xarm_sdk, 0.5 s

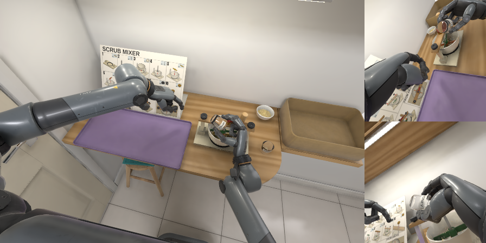R 546 -50 169, 59 80 -3, 66 -46 59, 38, tips 17 18 124, 26 72 124, 6 73 125, -13 42 57. L 561 166 170, -2 0 -100, -68 73 1, 0, tips 35 -78 94, 29 -110 120, 6 -41 65, -13 -37 59. Base. Head 11 53. Camera 123 15 710, 59 12 -80, 20 -98 0
right.set_servo_cartesian([546.4, -50.2, 169.3, 93.4, -54.1, 140.8])
right.set_gripper_position(341)
right.move_thumb(17.0, 17.6, 123.6)
right.move_index(25.8, 71.9, 124.5)
right.move_middle(5.6, 73.2, 124.6)
right.move_ring(-13.5, 42.1, 56.9)
left.set_servo_cartesian([561.1, 166.5, 170.4, 179.3, -0.6, -137.0])
left.set_gripper_position(0)
left.move_thumb(35.4, -77.7, 94.4)
left.move_index(29.5, -109.7, 120.4)
left.move_middle(5.6, -40.7, 64.8)
left.move_ring(-13.0, -37.3, 59.3)
base.move(0.0, 0.0, 0.0)
head.move(11.5, 52.7)

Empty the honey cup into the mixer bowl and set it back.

right.set_servo_cartesian([547.3, -46.6, 162.8, 104.7, -48.4, 132.0])
right.set_gripper_position(212)
right.move_thumb(18.0, 31.5, 121.5)
right.move_index(25.4, 66.1, 123.4)
right.move_middle(5.6, 65.8, 122.6)
right.move_ring(-13.3, 41.3, 57.4)
left.set_servo_cartesian([561.0, 166.4, 170.4, 179.3, -0.6, -137.0])
left.move_thumb(35.5, -78.3, 94.1)
left.move_index(29.1, -109.8, 120.3)
left.move_middle(5.6, -40.3, 64.9)
left.move_ring(-12.9, -37.2, 59.4)
head.move(11.3, 52.7)
